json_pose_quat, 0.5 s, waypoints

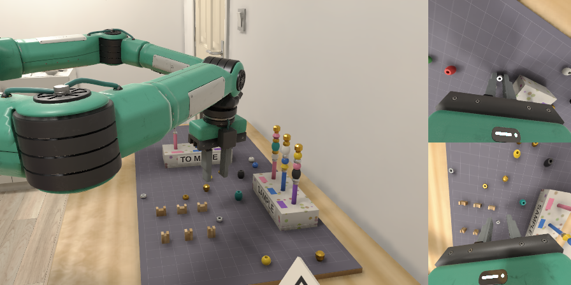R 648 -145 104, -3 8 -100, 94 34 0, 32. L 723 225 30, 0 0 -100, 30 -95 0, 14. Base. Camera 497 -869 450, 19 92 -35, 98 -20 0
{"right": {"position": [0.648, -0.145, 0.104], "rotation": [0.036, -0.572, -0.819, -0.024], "gripper": 0.032}, "left": {"position": [0.723, 0.225, 0.030], "rotation": [0.001, -0.989, -0.150, 0.002], "gripper": 0.014}, "base": [0.000, 0.000, 0.000]}

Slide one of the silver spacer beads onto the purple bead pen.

{"right": {"position": [0.648, -0.145, 0.105], "rotation": [0.038, -0.572, -0.819, -0.027]}, "left": {"position": [0.736, 0.220, 0.136], "rotation": [-0.005, -0.989, -0.148, 0.002], "gripper": 0.009}, "base": [0.001, -0.001, 0.000]}
